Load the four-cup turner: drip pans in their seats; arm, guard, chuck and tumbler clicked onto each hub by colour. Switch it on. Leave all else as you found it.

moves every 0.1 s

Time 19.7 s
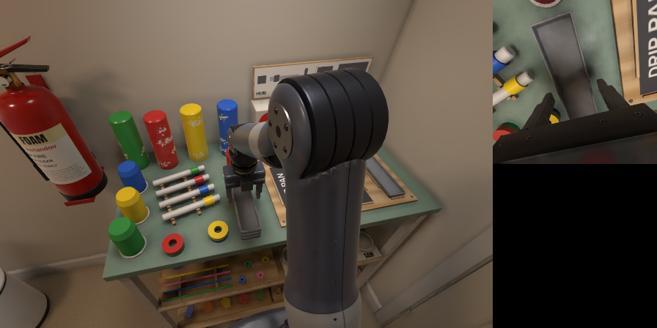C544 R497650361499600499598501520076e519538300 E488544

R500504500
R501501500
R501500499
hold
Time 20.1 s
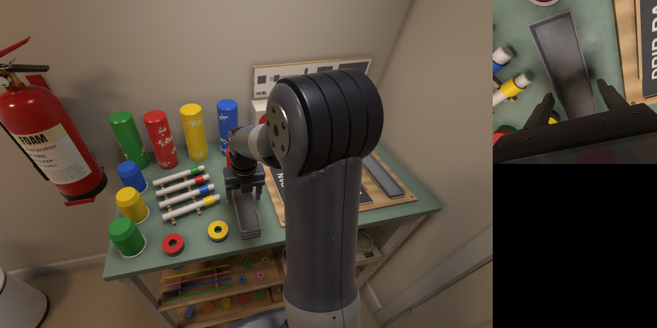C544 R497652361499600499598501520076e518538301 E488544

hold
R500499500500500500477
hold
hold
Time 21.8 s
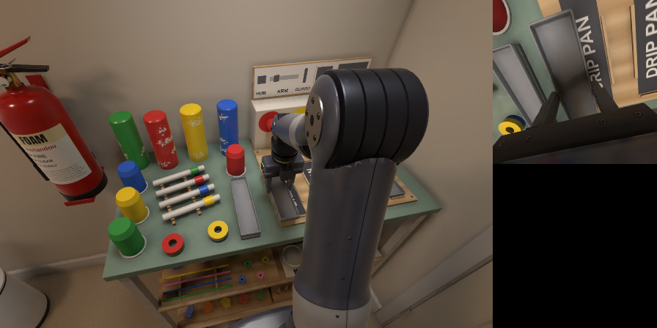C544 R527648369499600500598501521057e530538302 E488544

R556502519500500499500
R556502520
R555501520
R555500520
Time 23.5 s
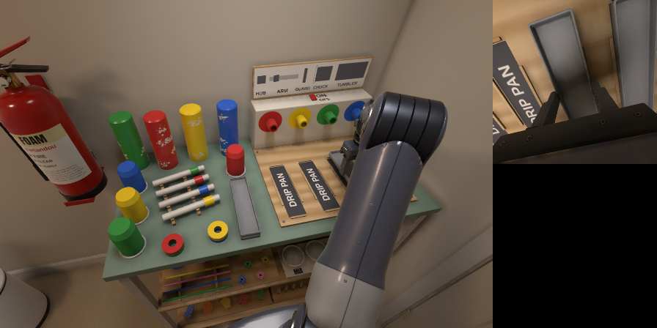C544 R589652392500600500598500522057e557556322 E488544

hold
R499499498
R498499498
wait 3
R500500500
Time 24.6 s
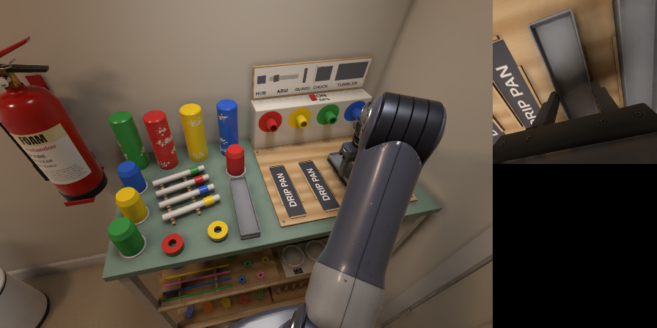C544 R589655392500600500598500522057e557557323 E488544

R500508499
R500506499
R500504500
R500502500
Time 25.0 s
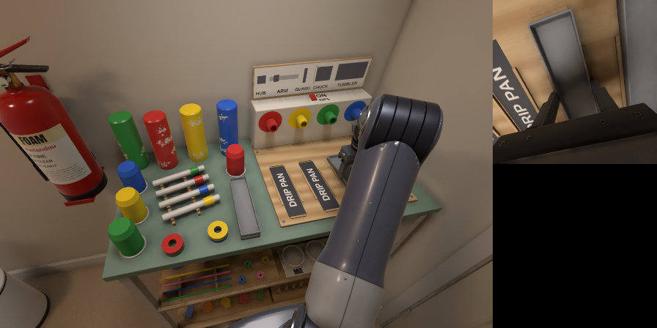C544 R589658392500600499598500522057e558558324 E488544

R500501499
hold
hold
R500501499500501500519
hold
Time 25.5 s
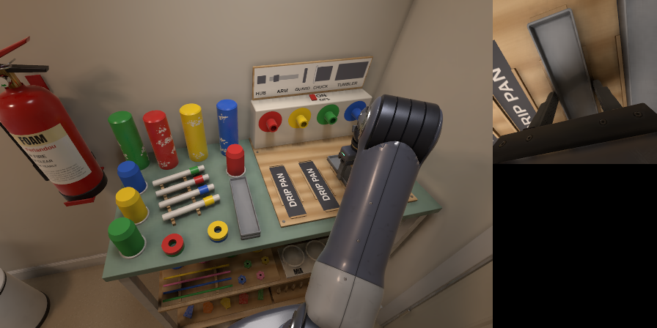C544 R589658392500600499598501521068e558558324 E488544

hold
hold
R499496499
R497491498
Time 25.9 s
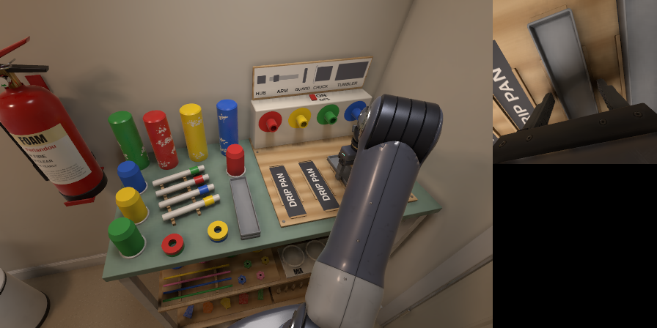C544 R588657391500600499598500521076e558558324 E488544

R490485496
R480482492
R468481486
R456482482
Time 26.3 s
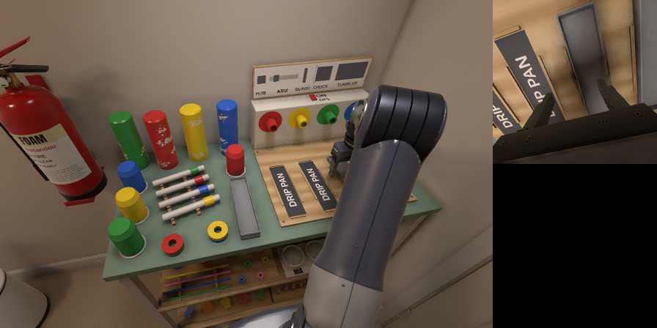C544 R578650387500600499598500521076e553552319 E488544

R448484479
R445487477
R444488476
R445488476500500501500
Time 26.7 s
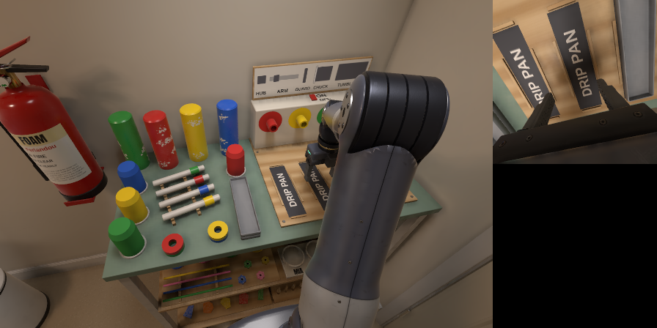C544 R555645378500600499598500521076e541542309 E488544

R445488476
R445488475
R445487475
R446487476
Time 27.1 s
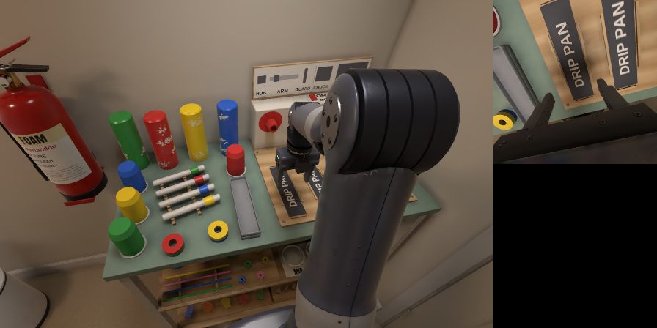C544 R531639367500600500598500521076e532536297 E488544

R447487476
R448487475
R451488477500501501500
R457490480
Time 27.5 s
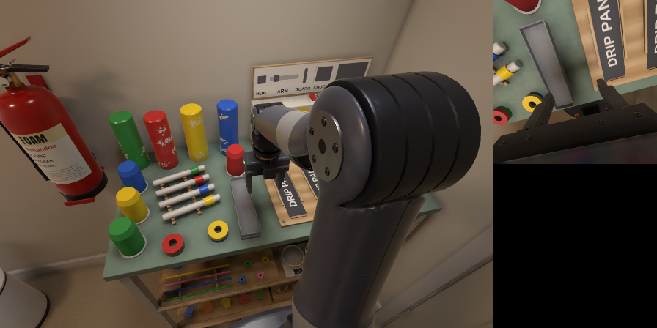C544 R509634357500600500598500520076e526533287 E488544

R466493485
R474496489
R482499494
R490502497
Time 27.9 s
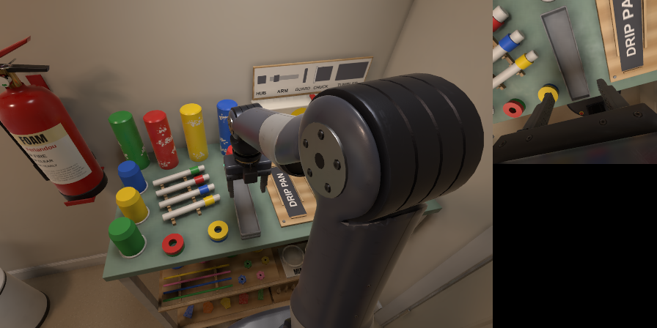C544 R499633353500600500598500520076e524532283 E488544

R497502500
hold
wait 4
R501500500
hold
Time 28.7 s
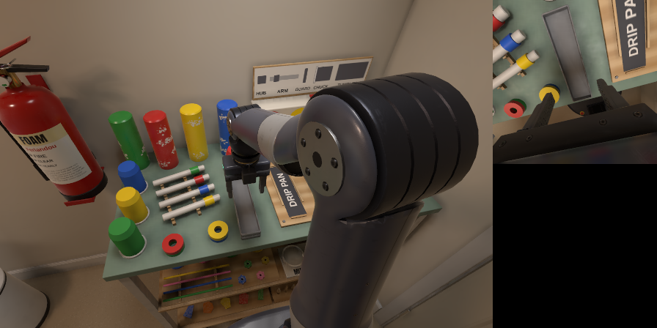C544 R499633353500600500598500520076e524532284 E488544

R501500500
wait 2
R500503502
R500507504
R499513508
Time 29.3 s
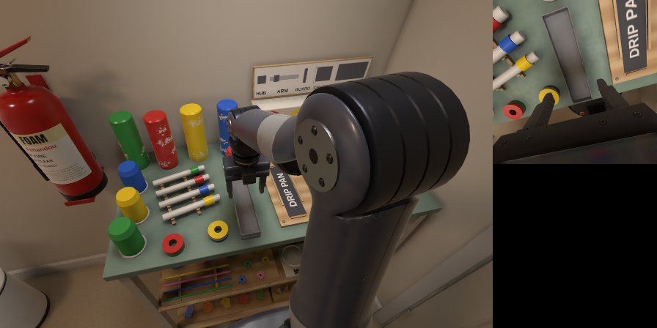C544 R499635354500600500598500520076e523533286 E488544

R498518511
R498525512
R498529512
R499529510
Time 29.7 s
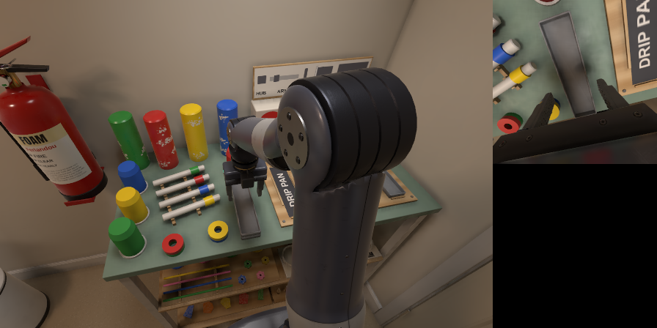C544 R498644358500600500598500520076e520536295 E488544

R499527507
R500522504
R500516502
R500509500
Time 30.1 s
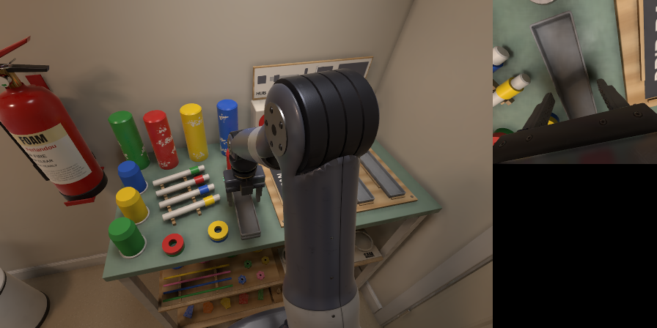C544 R497655361500600500598500520076e518539302 E488544

R500504499
R501501499
hold
hold
hold
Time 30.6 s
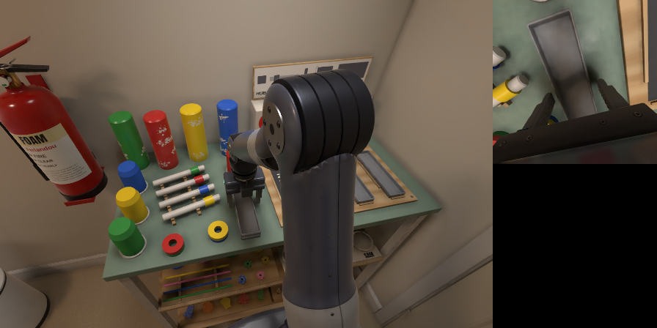C544 R497657361500600500598500520076e518540303 E488544

R500499500500500500477
hold
hold
R501500499
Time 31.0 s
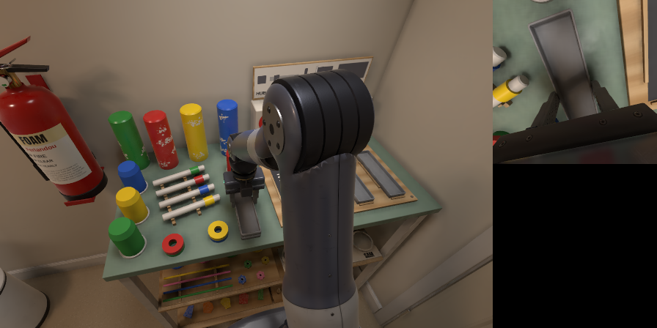C544 R497656361500600500598500520058e518540303 E488544

hold
hold
R501497500
R503492500
R510487501
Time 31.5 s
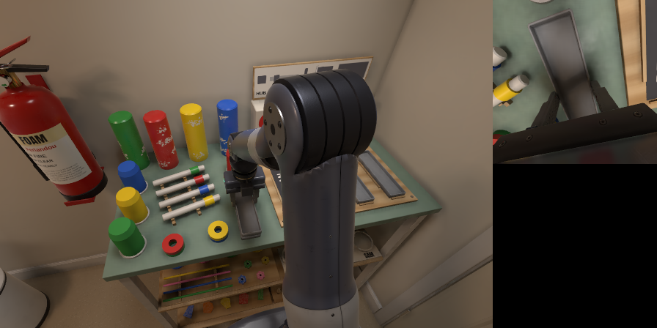C544 R498655361500600500598500520057e518539302 E488544

R520485503
R533487507
R546491511
R553496515500499499500
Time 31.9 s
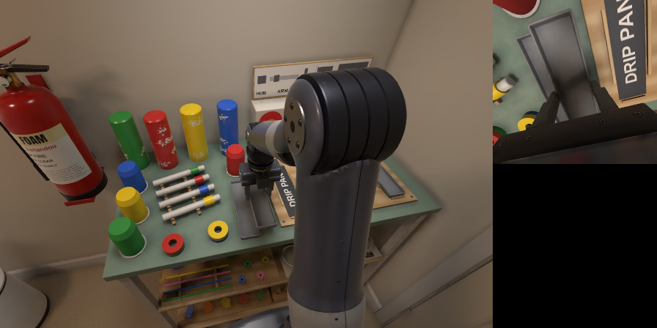C544 R511650364499600500598501520057e524538300 E488544

R554499518
R554500520
R554499521
R553498522
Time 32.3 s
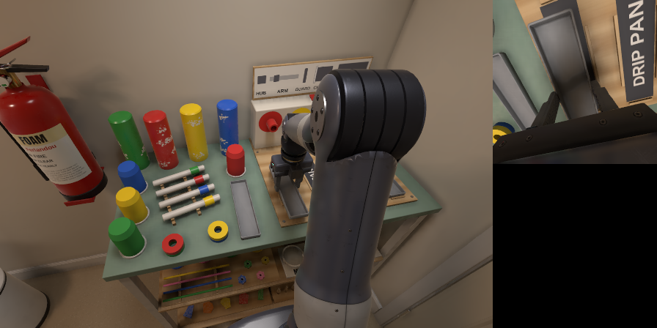C544 R531650372500600499598500521057e532540306 E488544

R551497523
R547498522
R541500519501499499500
R532503515
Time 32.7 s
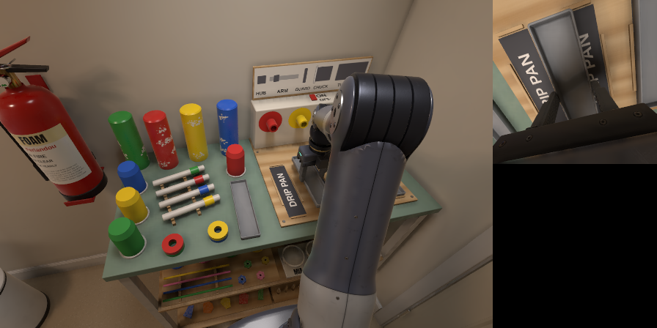C544 R554649382500600500598500522057e540544313 E488544

R522506510
R514507506500500500500
R507506502
R502503500
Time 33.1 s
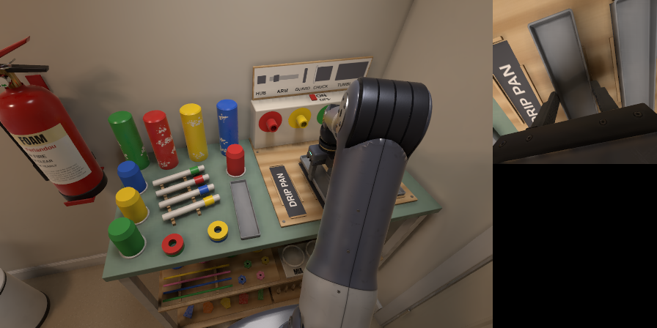C544 R561652385500600500598500522057e544547316 E488544

hold
hold
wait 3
R499499499
hold
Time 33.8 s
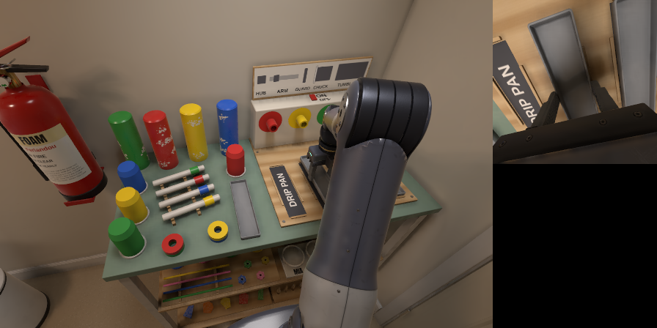C544 R561653385500600500598500522057e544548316 E488544

hold
hold
R500500499
R500502499
R500505499
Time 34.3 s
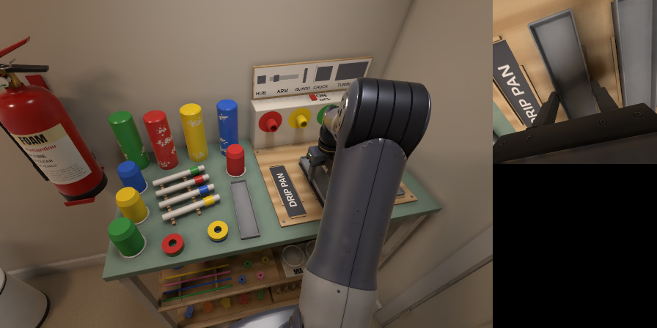C544 R561653385500600500598500522057e544548317 E488544

R500508499
R500508499
R500508499500501500500
R500506499
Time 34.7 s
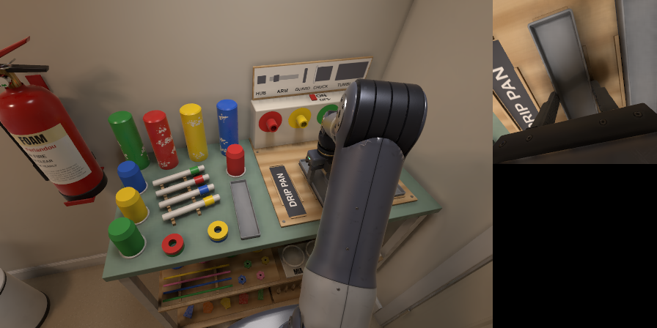C544 R561657385500600500598500521057e544549318 E488544

R500505499
hold
R500501499
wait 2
R500500499500500500519
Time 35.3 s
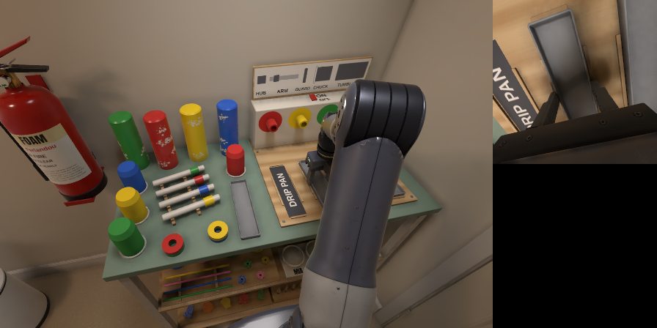C544 R561658385500600500598500521057e544549319 E488544

hold
hold
hold
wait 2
R500497499
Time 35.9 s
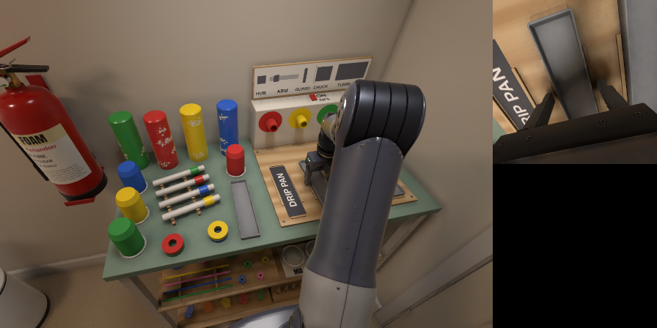C544 R561658385500600500598500521076e544549319 E488544

R499492499
R492486496
R482481491
R470481484
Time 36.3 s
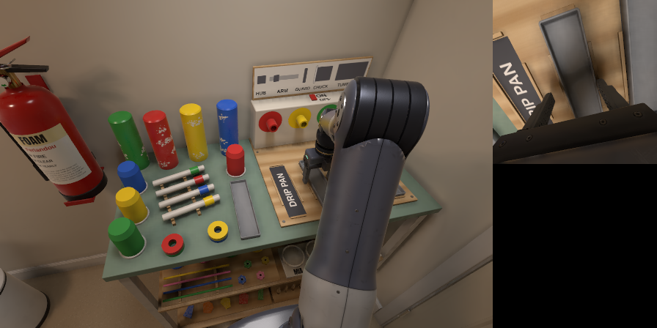C544 R557653383500600500598500521076e542546315 E488544

R458483478
R451486474
R449487473
R448488472
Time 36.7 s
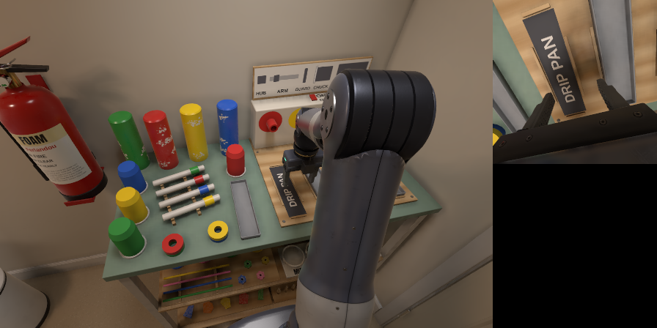C544 R540647375500600500598500521076e533539304 E488544

R448487472
R449486472
R451485473
R454485474500501501500
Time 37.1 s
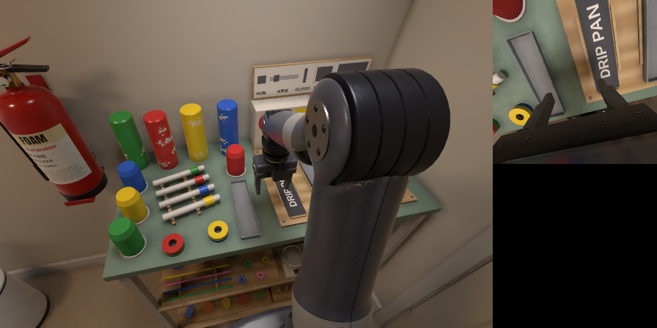C544 R515641361501600500598499521076e526534292 E488544

R461487478
R468491482
R475495487
R483499492
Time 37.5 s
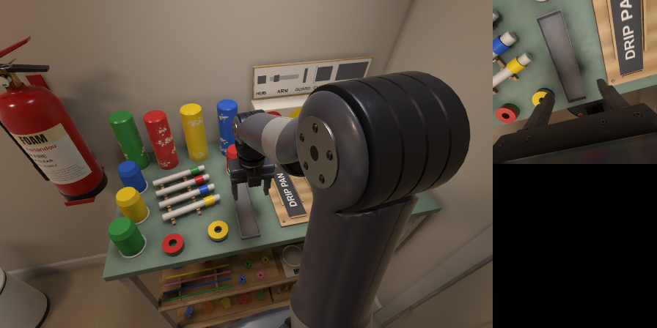C544 R501637353501600500598499520076e524533285 E488544

R492502497
R498502500
hold
hold
hold
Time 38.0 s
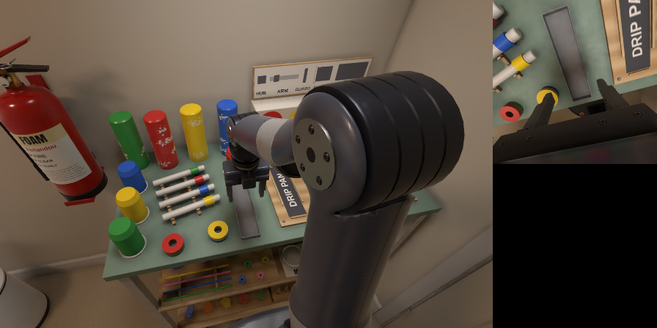C544 R499638353500600500598500520076e523533286 E488544

R500500500
hold
hold
R501500500
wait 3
R500503502
R500507505
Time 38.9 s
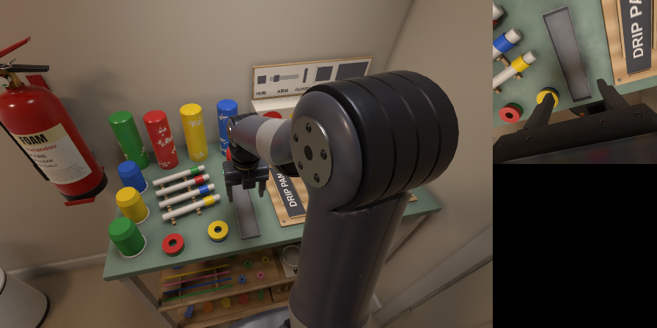C544 R499639354500600500598500520076e523533287 E488544

R499512508
R498518510
R498525512
R498529513
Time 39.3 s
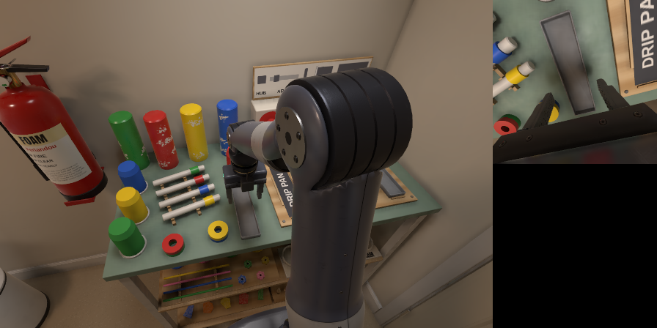C544 R498648358500600500598500520076e520536294 E488544

R499529510
R499527507500500501500
R500522504
R500516501500500500500
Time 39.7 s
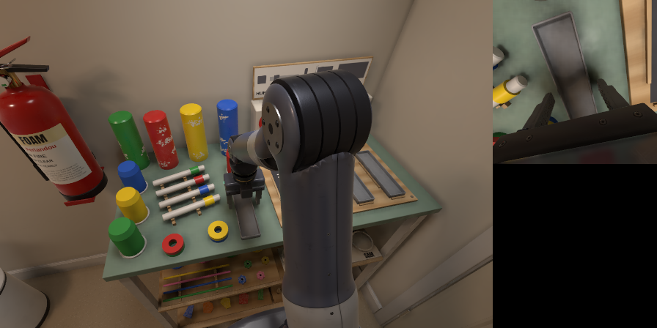C544 R497659361499600499598501520076e517540304 E488544

R501509500
R501504500
R501501500
R500500499
R500500499
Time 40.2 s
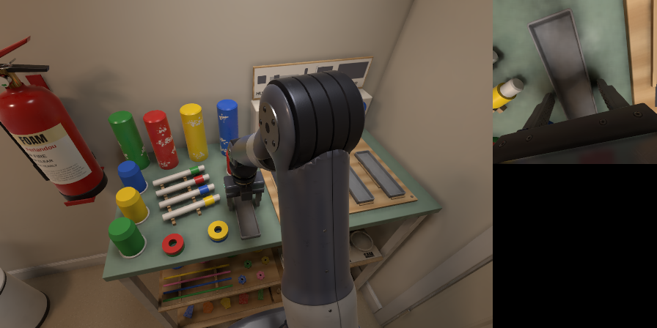C544 R497661361500600499598500520076e517541306 E488544

hold
R501500500500500500477
hold
hold
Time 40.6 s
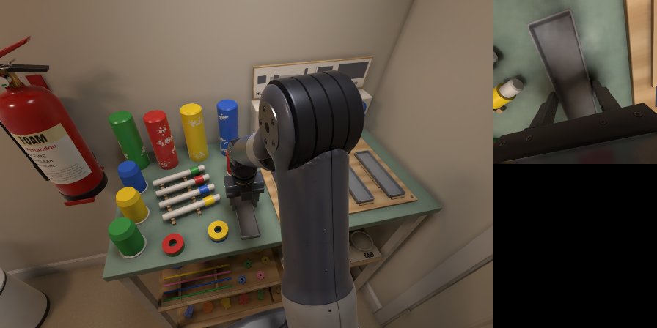C544 R497661361500600499598500520061e517541306 E488544

R500499499
hold
hold
R501498500
R502494500
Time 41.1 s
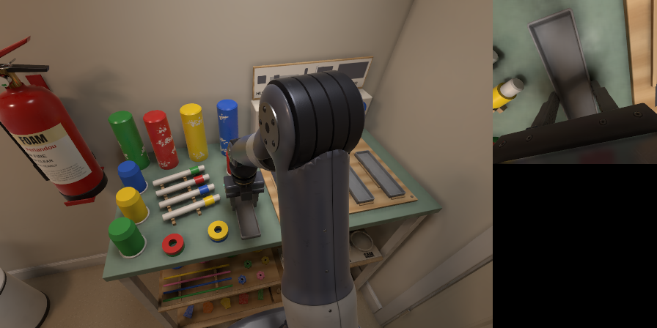C544 R497660361500600499598500520057e517541306 E488544

R504489500
R511482501
R521478503
R534480509
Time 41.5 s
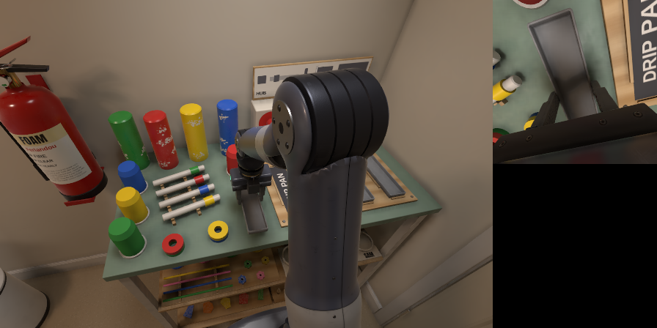C544 R504653362500600500598501520057e520539302 E488544

R545484517
R549489524500499499500
R547494527
R539498526
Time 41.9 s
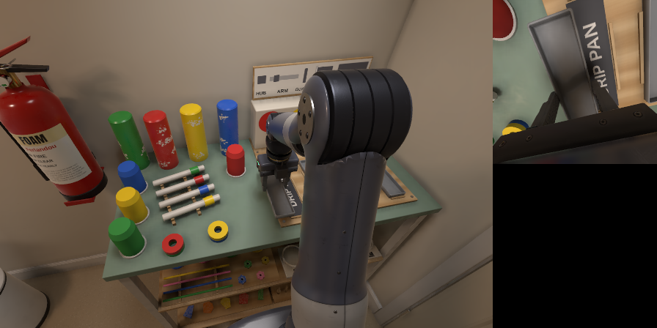C544 R523649373500600499598500521057e527539304 E488544

R533501523501499500500
R525505516
R517508509
R508508504
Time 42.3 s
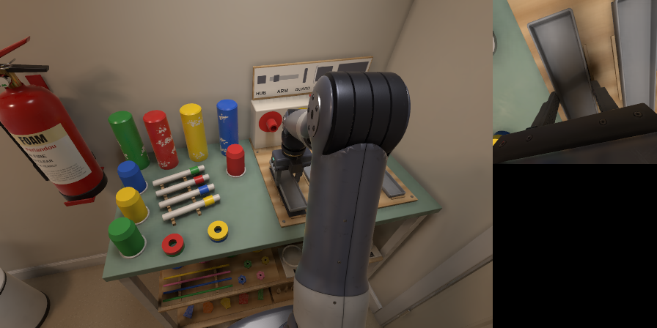C544 R533652379499600500598501522057e531542310 E488544

R503505501
hold
R500500499
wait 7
R501500499
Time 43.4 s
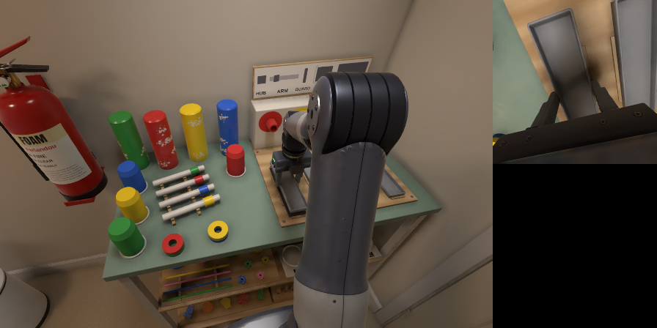C544 R533653379500600500598500522057e532543311 E488544

R501502499
R500505499
R500507499
R500508499
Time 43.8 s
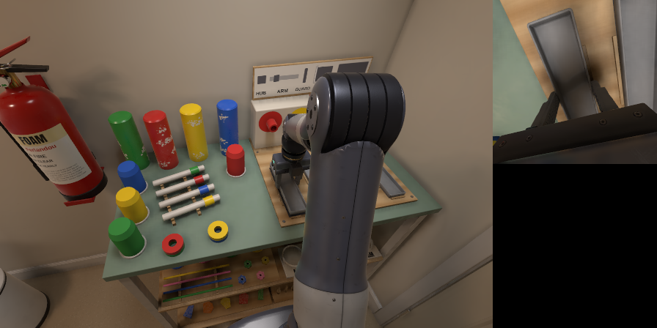C544 R533655379500600500598500522057e532544312 E488544

R500507499
R500506499
R500505499
hold
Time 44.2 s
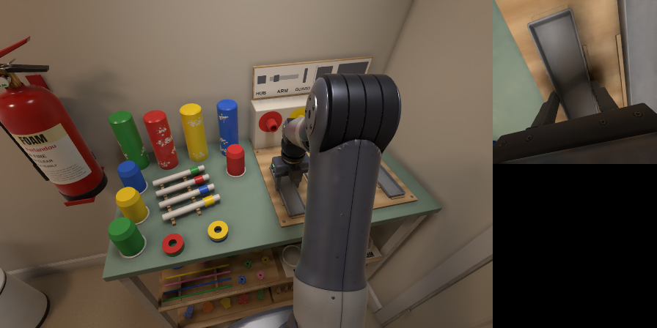C544 R533658379500600500598500522057e532545314 E488544

R501501500
hold
hold
hold
R500499499500500500513
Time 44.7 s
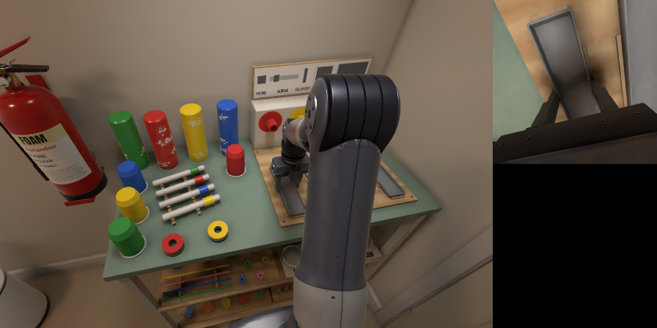C544 R533658379500600500598500522057e532545314 E488544

hold
hold
hold
R500498500
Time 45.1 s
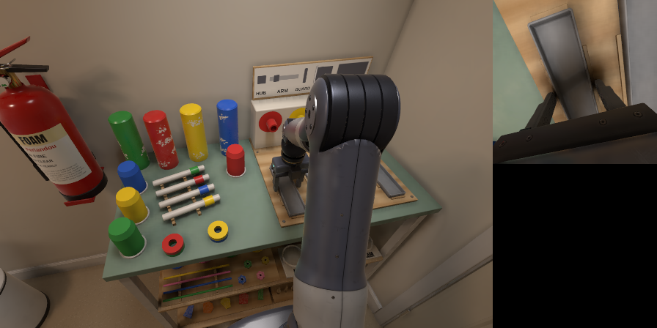C544 R533658379500600500598500522070e532545314 E488544

R498494500500501500500
R495489499500503500500
R487485498500506499500
R476484499501510499500
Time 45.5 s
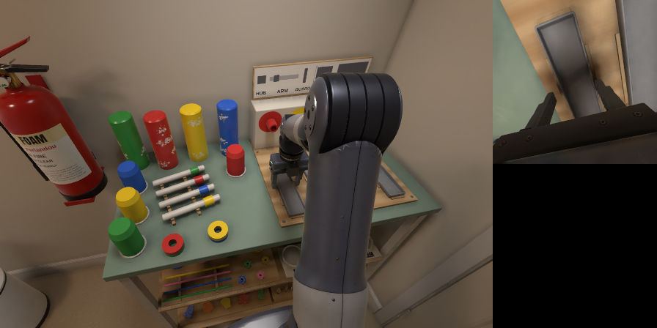C544 R530654379500600500599500517070e530543312 E488544

R465486499502514499500
R458490499502517499500
R455493499502518499500
R454494499503519499500
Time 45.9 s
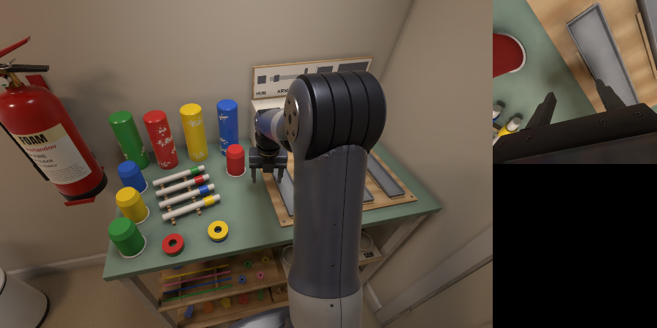C544 R513650379503600502600497493070e523542309 E488544

R454494499503519500500
R454494499503519500500
R454495499503520500500
R453495499503520500500
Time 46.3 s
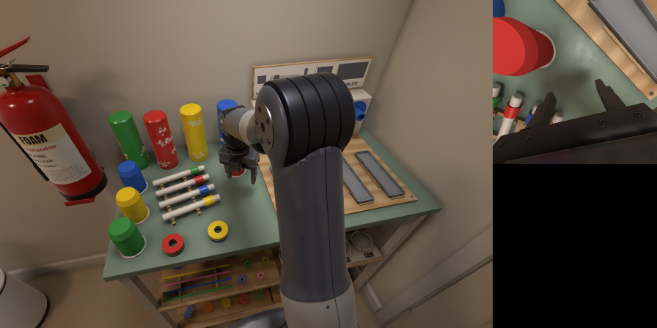C544 R493647378506600506594497465070e515543308 E488544

R453494499503520500500
R452494498504520501500
R453494498504520501500
R452493498504520501500
